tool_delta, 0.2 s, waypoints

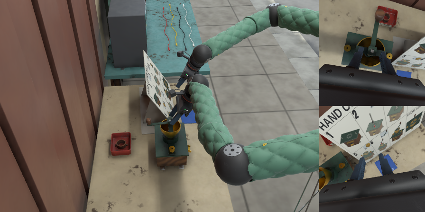R 74 961 1341, -47 87 16, 32 0 95, 36. L 30 983 1102, -51 86 -2, -3 0 100, 44. Camera 1220, -2 64 77, 100 3 0

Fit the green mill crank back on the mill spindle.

R500500500 L498495471
